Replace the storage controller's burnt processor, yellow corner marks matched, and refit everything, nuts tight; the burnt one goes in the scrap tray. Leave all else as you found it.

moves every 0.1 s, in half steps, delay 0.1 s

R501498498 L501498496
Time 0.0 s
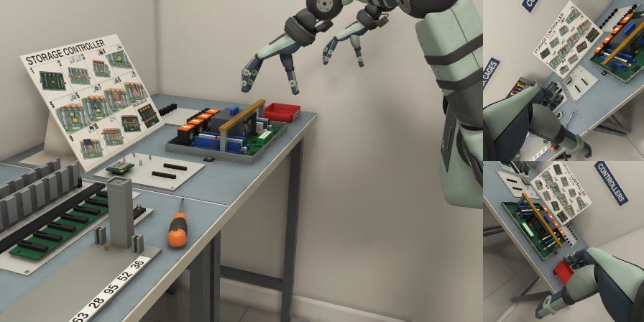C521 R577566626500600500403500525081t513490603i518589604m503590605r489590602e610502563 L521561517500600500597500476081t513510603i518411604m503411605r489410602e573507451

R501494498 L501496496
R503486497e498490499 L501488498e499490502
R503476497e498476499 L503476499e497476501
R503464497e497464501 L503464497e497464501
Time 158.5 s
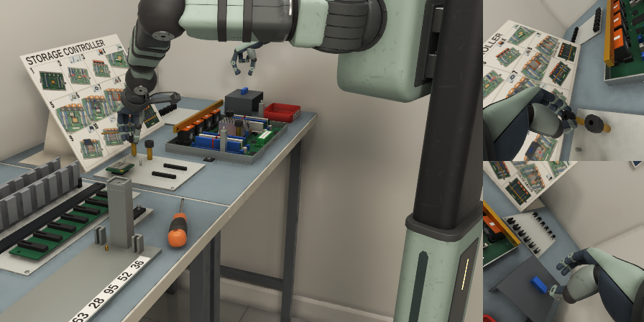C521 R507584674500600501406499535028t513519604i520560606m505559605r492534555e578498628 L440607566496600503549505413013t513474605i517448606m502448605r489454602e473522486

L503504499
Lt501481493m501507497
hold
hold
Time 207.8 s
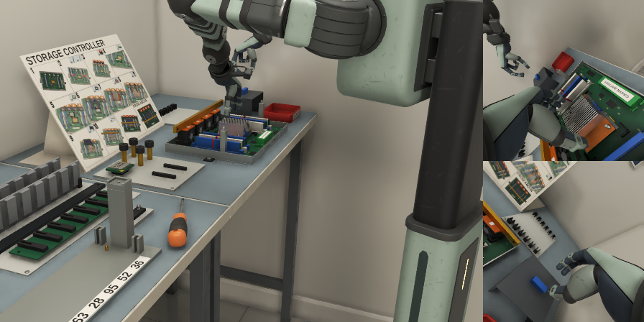C521 R507584674500600501406499535028t513519604i520560606m505559605r492534555e579499627 L501598606500600498468498405069t512502605i518420606m503420605r489419602e482518522

hold
hold
L501498496
hold
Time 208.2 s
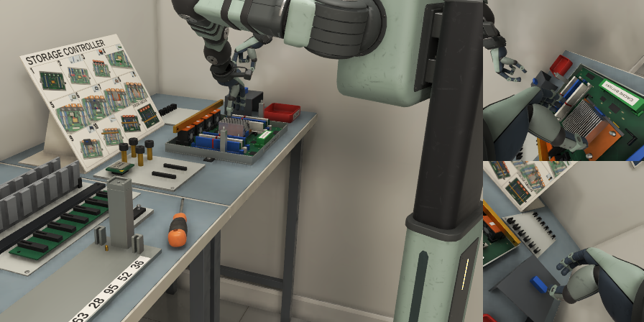C521 R507584674500600501406499535028t513519604i520560606m505559605r492534555e579499627 L502599608500600498465498406069t512502605i518420606m503420605r489419602e483518525

L501506496
L500516496
L500528496502500501500
L500532496
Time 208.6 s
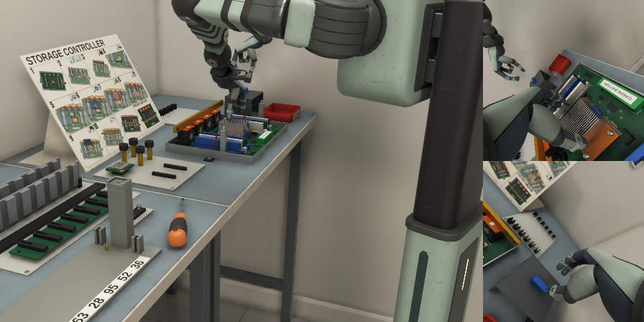C521 R507584674500600501406499535028t513519604i520560606m505559605r492534555e579499627 L502601608500600499465499406069t512502605i518420606m503420605r489419602e483519525

L500528494
L500520496
L501512496
hold
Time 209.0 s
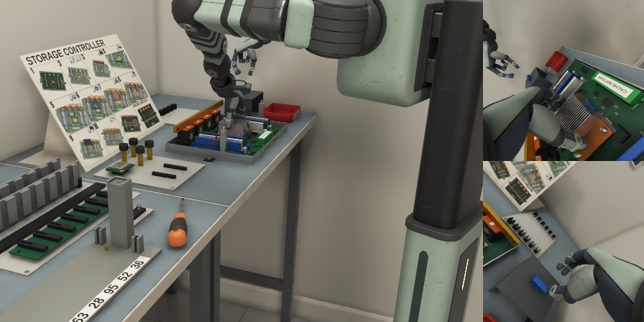C521 R507584674500600501406499535028t513519604i520560606m505559605r492534555e579499627 L502607608499600499465499406069t512502605i518420606m503420605r489419602e483523526

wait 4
L499498497
hold
hold
hold
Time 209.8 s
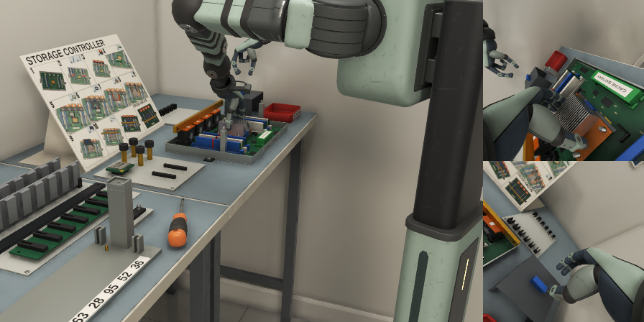C521 R507584674500600501406499535028t513519604i520560606m505559605r492534555e579499627 L501607608499600499465499406069t512502605i518420606m503420605r489419602e483523526

Lt500497500i500503500m500504500r500503500
Lt500495500i500504500m500505500r500504500
Lm500505500r500504500
Lt500496500i500504500m500505501r500504500
Lt500496500i500504500m500505500r500505500
Lt500496500i500504500m500505500
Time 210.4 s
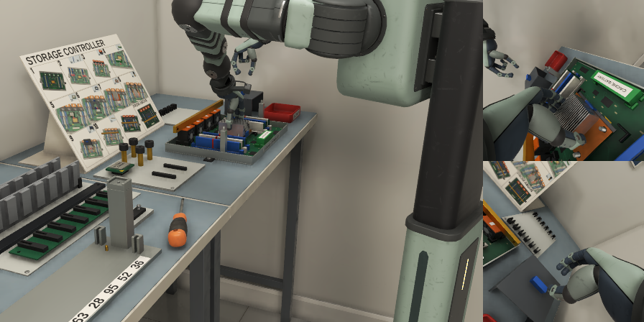C521 R507584674500600501406499535028t513519604i520560606m505559605r492534555e579499627 L501607608499600499465499406060t513497605i518424606m503425605r489424602e483523526

Lt500496500i500504500m500505500r500505500
Lt500496500i500504500m500505500r500505500
Lt500496500i500504500m500505500r500505500
Lt500501500i500505500m501500500r500505500
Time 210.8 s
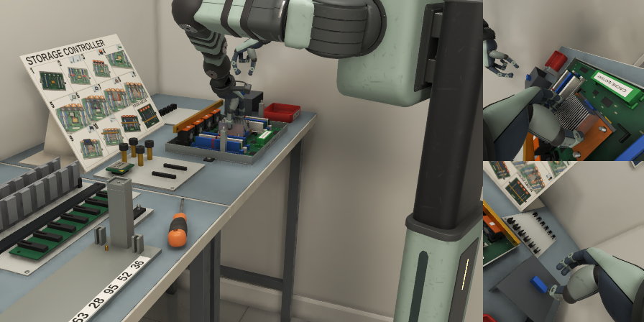C521 R507584674500600501406499535028t513519604i520560606m505559605r492534555e579499627 L501607608499600499465499406051t513493605i518429606m503430605r489429602e483523526

Li500505500r501500500
Lt500495500i500502500m500502500r500501500
Lt501481498i499507499m500506499r500502499
Lt502469494i499514498m500509498r500504499
L501494496t502467493i499517497m500510498r500505499
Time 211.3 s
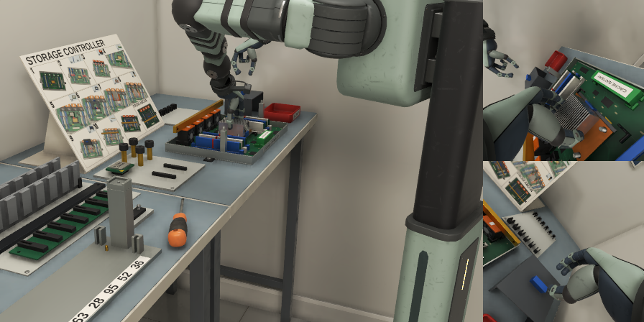C521 R507584674500600501406499535028t513519604i520560606m505559605r492534555e579499627 L502607608499600499465499406048t513492605i518432605m503432605r489432602e483523526

L501484496t502467492i500519496m500512497
L501474498
L501464498
L501452496r501505500
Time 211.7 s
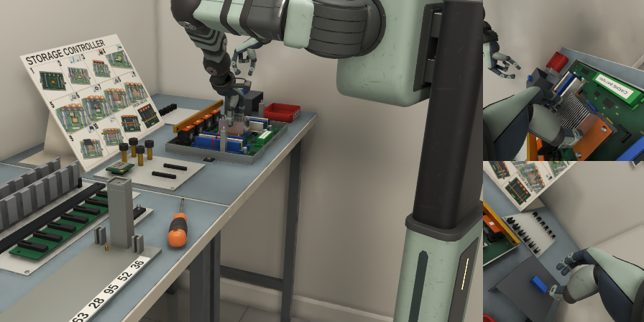C521 R507584674500600501406499535028t513519604i520560606m505559605r492534555e579499627 L501604607500600499465499406046t513491605i518432605m503432605r489432602e483522525

L501432496e498468489
L493424485
L479430460
L464448435
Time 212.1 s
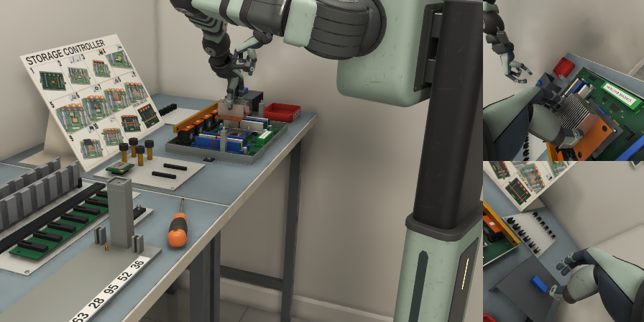C521 R507584674500600501406499535028t513519604i520560606m505559605r492534555e579499627 L500591605499600499465499406046t513491605i518432605m503432605r490432602e482515522

L456474417
L453494410
L451498407e480508411
L453498410e487510416
